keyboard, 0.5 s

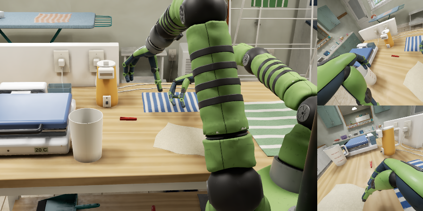R 110 837 1746, -19 71 -67, -95 3 30, 15, tips 16 18 147, 15 60 144, 6 35 80. L -31 608 1423, 0 100 0, 77 0 -64, 118, tips 15 27 141, 23 -110 144, 6 -110 144. Camera 923, 1 44 90, 100 -3 0

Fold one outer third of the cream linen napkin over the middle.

R> a2 f2 x7 thumb 0 4 0 index 1 -4 -1 middle 0 0 -3
